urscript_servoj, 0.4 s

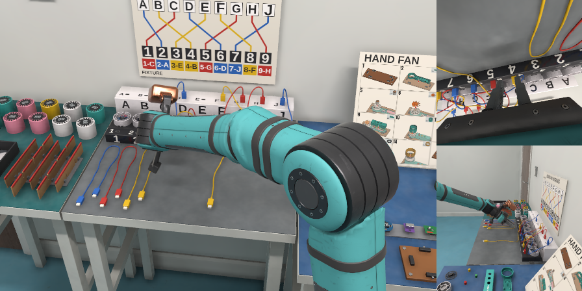R joints -7 11 106 -60 39 85, 860 -25 860, 61 -47 -64, 61 79 -1, 24. Base. Camera -111 387 1607, 70 -39 -59, -49 -87 0
servoj([-0.1203, 0.1899, 1.8545, -1.0483, 0.6777, 1.4891])
rq_move(200)
set_base([0.000, 0.000, 0.0000])

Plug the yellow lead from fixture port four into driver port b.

servoj([-0.0696, 0.1432, 1.8078, -0.4571, 0.8397, 0.9728])
set_base([0.000, 0.000, -0.0001])
